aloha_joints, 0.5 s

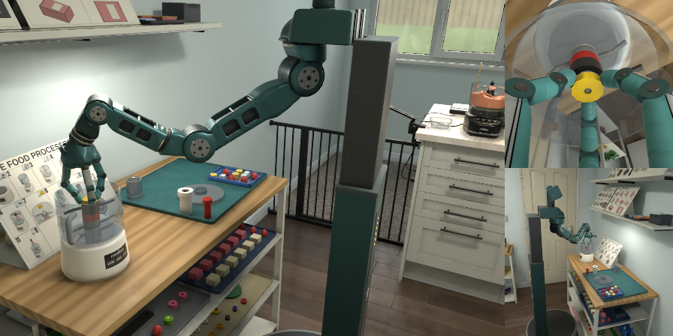R joints -40 53 68 -8 -88 -164, 533 366 208, -10 -1 -99, -92 -38 10, 31, tips 0 -24 154, 20 11 153, -22 13 153. Torso joints 682. Base. Camera -258 1192 699, 35 -87 -35, -93 -38 2
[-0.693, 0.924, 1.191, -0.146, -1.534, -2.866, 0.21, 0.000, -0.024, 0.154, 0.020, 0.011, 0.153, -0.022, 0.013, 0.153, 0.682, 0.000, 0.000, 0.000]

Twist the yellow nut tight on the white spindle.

[-0.754, 1.023, 0.969, -0.587, -1.786, -1.954, 0.10, 0.000, -0.008, 0.145, 0.003, 0.001, 0.142, -0.002, 0.001, 0.141, 0.682, 0.000, 0.000, 0.000]
